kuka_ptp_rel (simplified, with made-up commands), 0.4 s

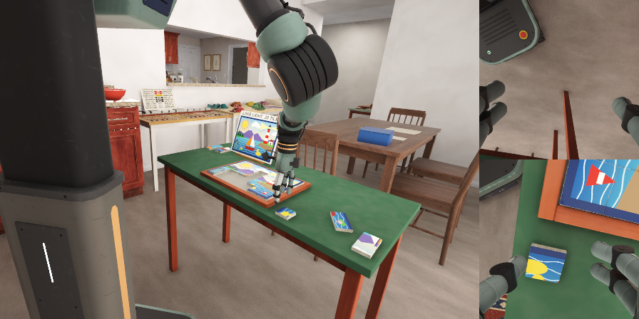R joints -25 36 94 35 -68 23, 272 -430 60, 0 0 -100, 94 -35 0, 61, tips 0 -40 146, 12 39 147, -12 39 147. L joints -23 14 125 13 -102 -110, 291 276 185, 0 0 -100, 47 88 0, 103, tips 0 61 145, 12 -59 147, -12 -59 147. Torso joints 873. Base. Camera -488 -393 422, 94 13 -32, 16 -99 5

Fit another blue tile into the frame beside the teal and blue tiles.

R: PTP_REL {A1 -3.91, A2 2.71, A3 -1.02, A4 2.82, A5 4.85, A6 12.64}
R: GRIP(61.6)
L: GRIP(103.6)
